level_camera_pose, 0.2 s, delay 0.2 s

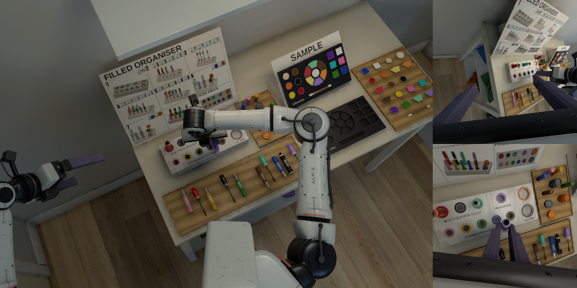R -18 1171 495, 18 97 18, 98 -19 6, 17. L -373 1022 344, 46 74 49, 71 -64 30, 128. Base. Camera 1284, -1 92 38, 100 1 0
R496793374518597518598481506017 L407756336546574549571436530128 B500500500

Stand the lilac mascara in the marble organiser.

R493794389504584554600499494000
